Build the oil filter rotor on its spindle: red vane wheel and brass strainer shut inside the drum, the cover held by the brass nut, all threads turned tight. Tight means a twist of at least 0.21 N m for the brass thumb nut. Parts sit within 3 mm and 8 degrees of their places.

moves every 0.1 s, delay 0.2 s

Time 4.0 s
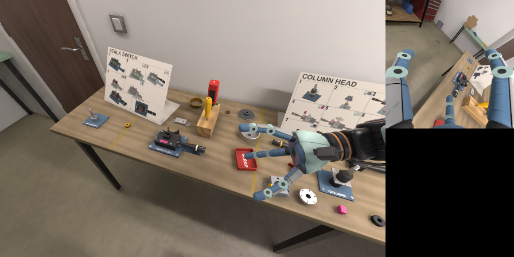C548 R535579303405532504500488599142t500418647i571541647m429541647e556506243 E505547

hold
B501501500
B503504501
B506508501
B510513501
B513517502
B516521503
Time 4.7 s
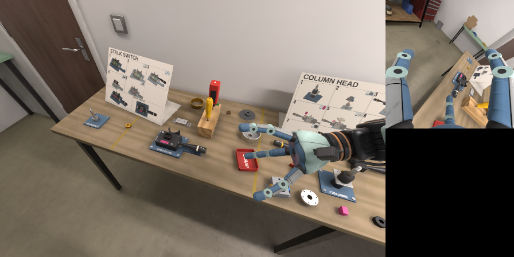C548 R535579303405532504500487599142t500418647i571541647m429541647e555506244 E504547

B518524503
B521527504
B523530504
B525533504
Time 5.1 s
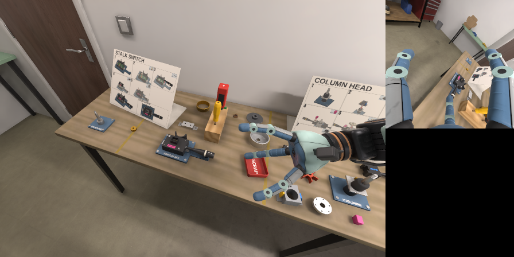C548 R535579303405532504500488599142t500418647i571541647m429541647e556506243 E504547

B525534504
B527536505
B528537505
B529539505
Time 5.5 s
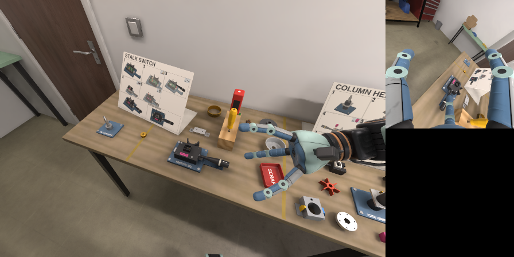C548 R535579303405532504500488599142t500418647i571541647m429541647e556506243 E505547

B529539505
B529538505
B528537505
B528536505
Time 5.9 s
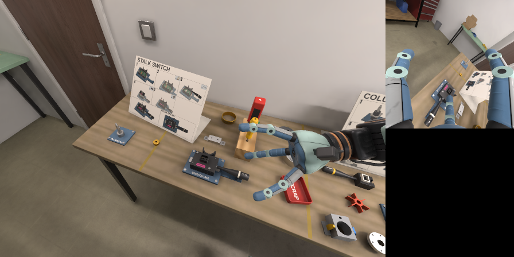C548 R535579303405532504500488599142t500418647i571541647m429541647e555506244 E505547

B526535505
B525533505
B523531504
B521528504
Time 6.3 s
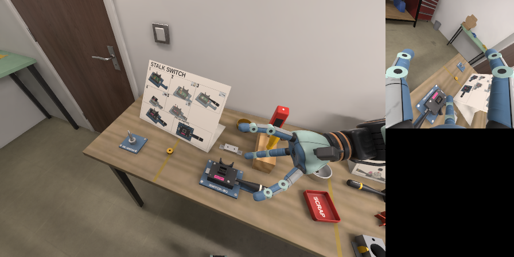C548 R535579303405532504500488599142t500418647i571541647m429541647e556506242 E505547

B519525503
B517521503
B514517502
B511514502
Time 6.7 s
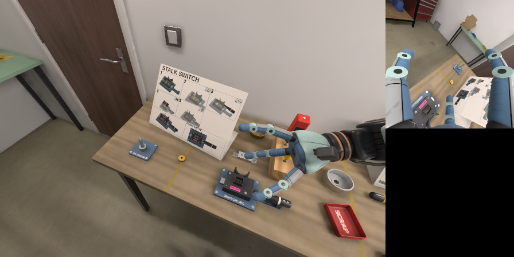C548 R535579303405532504500488599142t500418647i571541647m429541647e557506243 E505547

B507510501
B504506501
hold
hold
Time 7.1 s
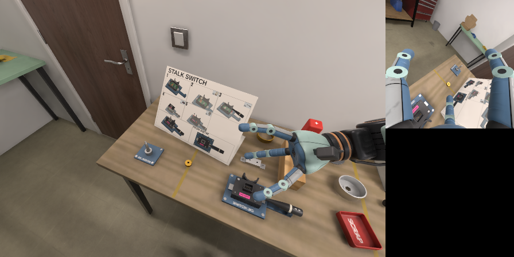C548 R535579303405532504500488599142t500418647i571541647m429541647e557506243 E505547

E499500
E486502
E459507
E426514
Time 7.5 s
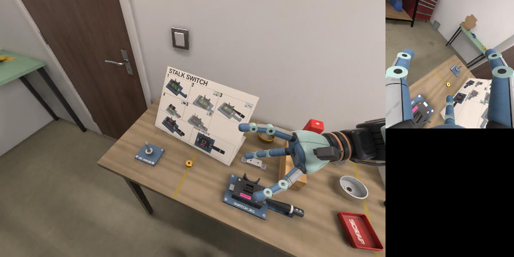C548 R535579303405532504500488599142t500418647i571541647m429541647e556506243 E504547

E398519
E387520
E395519
E421514
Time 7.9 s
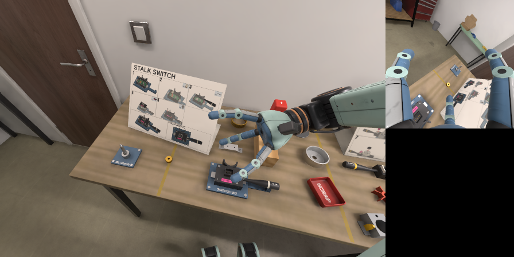C551 R511578311409532474469488594142t500418647i571541647m429541647e549505260 E486551

hold
hold
hold
hold
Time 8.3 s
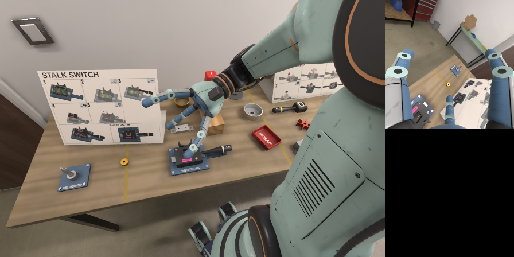C554 R485577311422532447441488580142t500418647i571541647m429541647e538504275 E468554

hold
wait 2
R510503508506499497500t500511500i491495500m509495500
R521507518513497493500t500512500i490494500m510494500
R533509526519496489500t500511500i490495500m510495500
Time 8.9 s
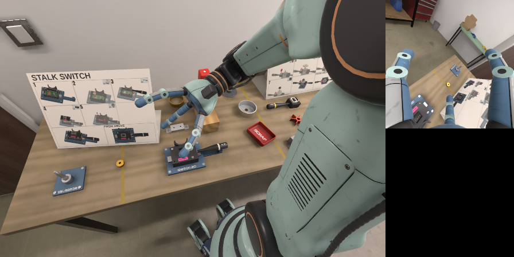C554 R483577311423532445439488578142t500418647i571541647m429541647e537504276 E467554

R541509532522495485500t500507499i491495499m509495499
R545508535522495484500t500506500i491495500m509495500
R548507537522495483500t500505500i491494500m509494500
R548505536519495483500t500506500i496498500m504498500
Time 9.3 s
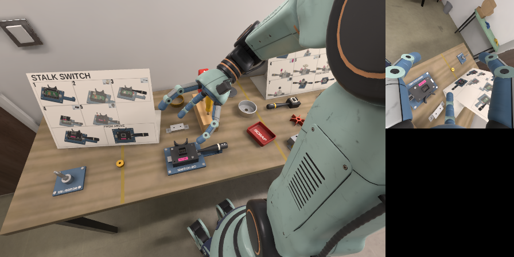C554 R497581321432556453433478571121t500431647i559534647m441534647e537504275 E467554

R549504535518496483500t500507500i496498500m504498500
R550504536516496483500t500500501i495497500m505497500
R550503535515497483500t500512501i478487498m522487498
R548505536513497483500t500502500i499499500m501499500
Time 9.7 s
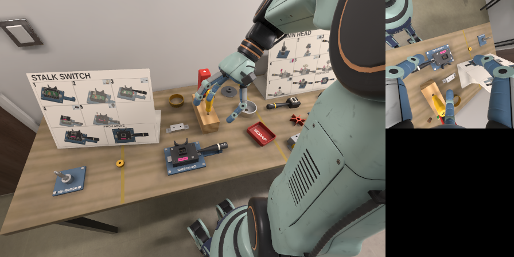C554 R518584337451582469423477559104t500439647i551530647m449530647e538504275 E467554

R547507537512497484500t500503499i504502500m496502500
R547511539511497485500
R545516539510497485500
R540523539508498487500
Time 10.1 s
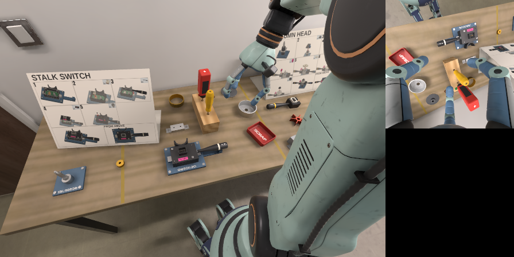C554 R540587353473595484416485552089t500444647i544525647m456525647e539505281 E467554

R536530539507498489500
R530538538506498491500
R524544535505498493500
R517550532504498495500
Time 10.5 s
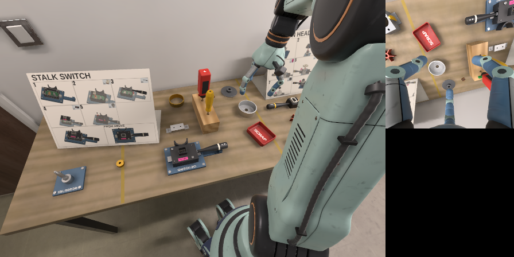C554 R559598372492600496412495547097t500443647i549528647m451528647e544510296 E467554

R511550526503499496500
R506546519
R502536513
R500520507501500499500
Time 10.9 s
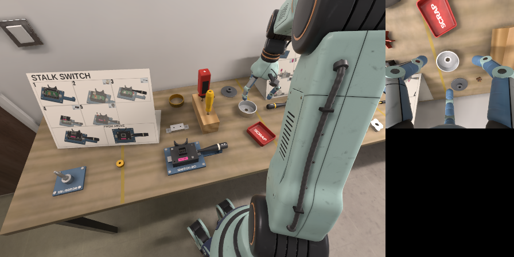C554 R566617384499600499411499545098t500443647i549528647m451528647e546516308 E467554

R500506502
hold
hold
R500512502
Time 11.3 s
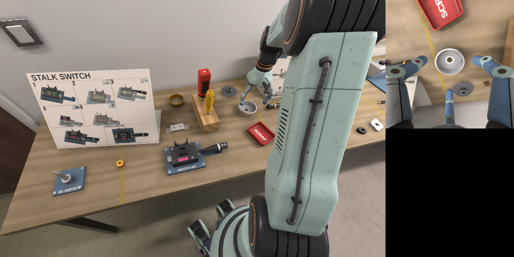C554 R567626387500600500411500545098t500443647i549528647m451528647e547520314 E467554

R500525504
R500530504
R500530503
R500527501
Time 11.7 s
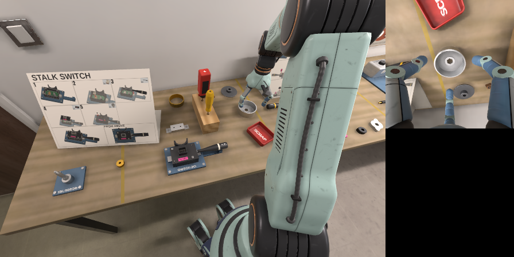C554 R567632388500600500411500545098t500443647i549528647m451528647e548522317 E467554

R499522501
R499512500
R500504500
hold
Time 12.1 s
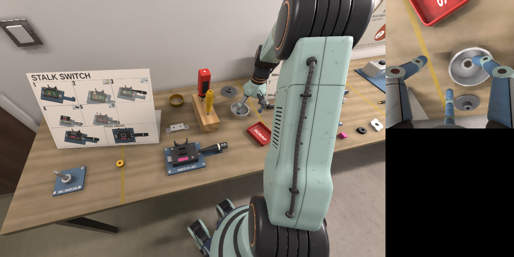C554 R567643389500600500411500545098t500443647i549528647m451528647e549527322 E467554

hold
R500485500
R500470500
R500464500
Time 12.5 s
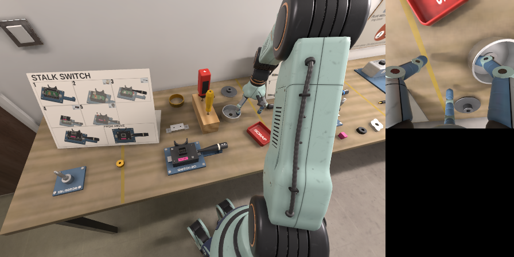C554 R567644389500600500411500545099t500443647i550529647m451528647e549526322 E467554

R500469499
R500481500
hold
hold
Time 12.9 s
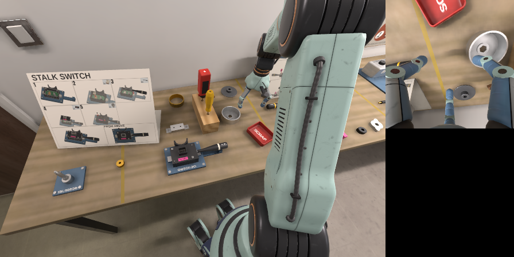C554 R567631389500600500411500545098t500443647i550529647m451528647e548522317 E467554

hold
hold
R489502494500489500500
R476503489500477500500
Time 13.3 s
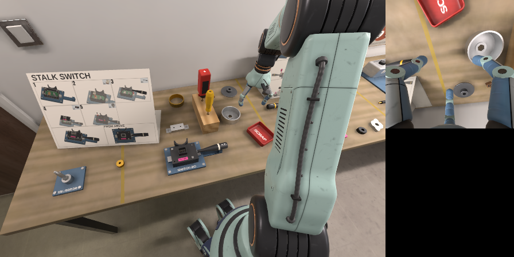C554 R567629389500600500411500545098t500443647i550529647m451528647e548522316 E467554

R467503485500469500500
R464505483500466500500
R467509484500468500500
R472513487499473501500
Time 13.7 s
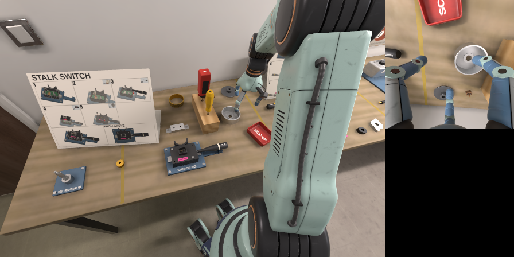C554 R556631384500600500401500511098t500443647i550529647m451528647e544519313 E467554

R482518492499483501500
R491523496500492500500
R497524499
R499521500
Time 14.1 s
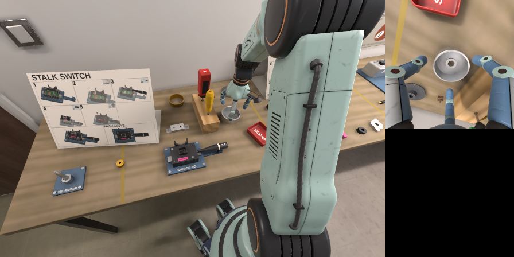C554 R546637380500600500403500478098t500443647i550529647m451528647e540518312 E467554

R500512500
hold
hold
hold
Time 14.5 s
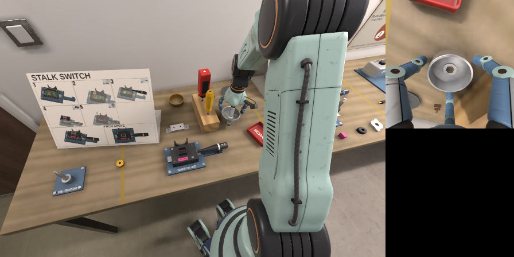C555 R545644379500600500403500477098t500443647i550529647m451528647e539521316 E467554

Rt500506500i496498500m504498500
hold
Rt500505500i496498500
Ri496498500m504498500
Rt500502500i496498500m504498500
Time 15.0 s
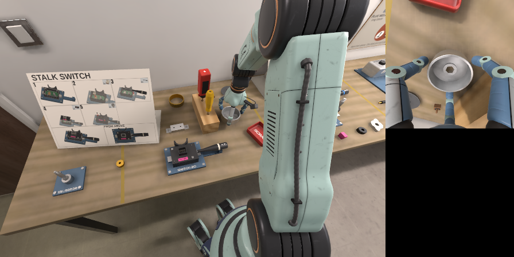C554 R546644379500600500403500477092t500447647i547527647m453527647e539521316 E467554

Rt500504500i496498500m504498500
Rt500504500i496497500m504498500
Rt500499500i500500499m504498500
Rt500513498i483490497m517490497
Rt500528493i465480488m534480488
Rt500540487i453473478m546473477
Rm545474478
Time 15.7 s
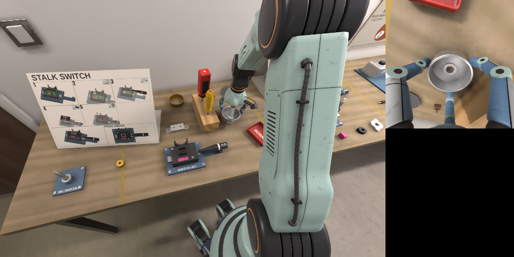C554 R546644379500600500403500477082t500450647i543525646m459524647e539521316 E467554

R501493498
R503481495
R507470486500501500500i455472478
R512462474500503500500
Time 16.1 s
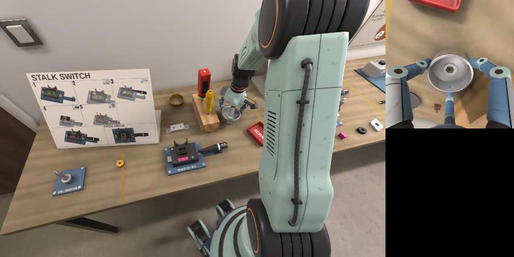C555 R546643379500600500403500477079t500453646i541525646m460523646e539521315 E467554

R511461461500505500500
R506465452499507500500
R496470446499509500500
R483477446499509500500
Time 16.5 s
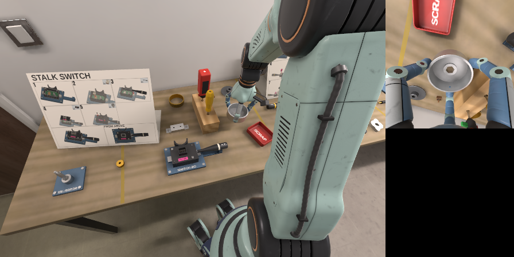C554 R550629369500600501402500481079t500453646i541525646m460523646e540512300 E467554

R470483449499510500500
R459488455499511500500
R451493462499511500500
R446496469499511500500
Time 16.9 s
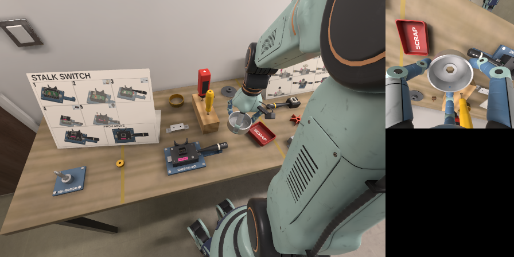C554 R543618346500600501400500495079t500453646i541525646m460523646e537504275 E467554

R441497475499512501500
R440499479499513501500
R438500483500513501500i456471478m545475478
R436501486500513502500
